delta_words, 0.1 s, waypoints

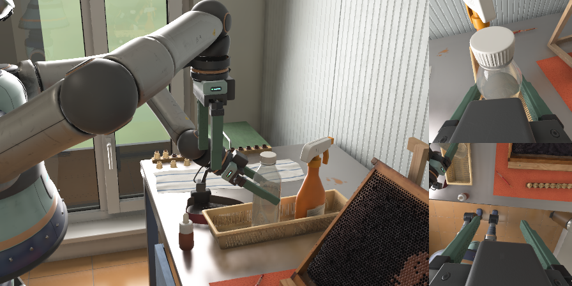R -7 342 801, 0 100 0, 26 0 -96, 80. L 140 551 1048, 83 56 4, 5 0 -100, 64. Camera 660, 0 37 93, 100 0 0

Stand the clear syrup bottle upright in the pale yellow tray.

R left 1 L left 1 down 3 near 1 tipaway 0 close 2
